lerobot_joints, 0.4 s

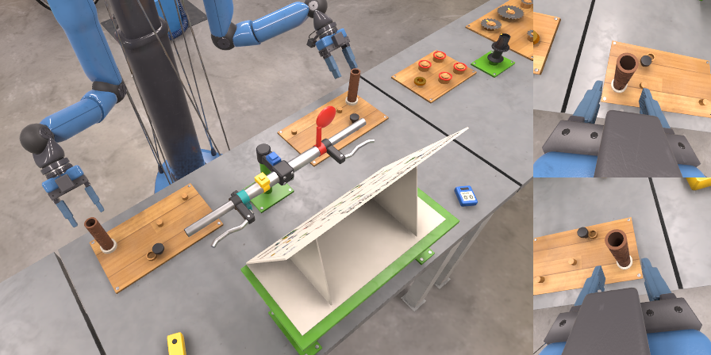R joints 51 -7 121 33 -83 -45, 426 -449 114, 70 0 -71, -1 -100 -1, 62. L joints 51 -6 120 34 -84 -46, 430 452 115, 71 -1 -71, -1 -100 1, 62. Torso joints 759. Base. Camera 1190 -371 973, -52 33 -79, 60 80 -6
{"right_j1.pos": 51.0, "right_j2.pos": -6.7, "right_j3.pos": 120.6, "right_j4.pos": 33.4, "right_j5.pos": -83.4, "right_j6.pos": -45.1, "right_grip.pos": 66, "left_j1.pos": 51.2, "left_j2.pos": -5.8, "left_j3.pos": 119.7, "left_j4.pos": 34.2, "left_j5.pos": -83.6, "left_j6.pos": -45.8, "left_grip.pos": 66, "t1.pos": 758.6, "forward.pos": 0.0, "left.pos": 0.0, "turn_left.pos": 0.0}

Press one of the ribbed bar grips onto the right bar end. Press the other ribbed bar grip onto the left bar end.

{"right_j1.pos": 50.3, "right_j2.pos": -6.4, "right_j3.pos": 119.4, "right_j4.pos": 33.0, "right_j5.pos": -82.1, "right_j6.pos": -45.0, "right_grip.pos": 66, "left_j1.pos": 50.4, "left_j2.pos": -5.7, "left_j3.pos": 118.4, "left_j4.pos": 33.8, "left_j5.pos": -82.2, "left_j6.pos": -45.8, "left_grip.pos": 66, "t1.pos": 758.6, "forward.pos": -0.1, "left.pos": 0.1, "turn_left.pos": 0.0}
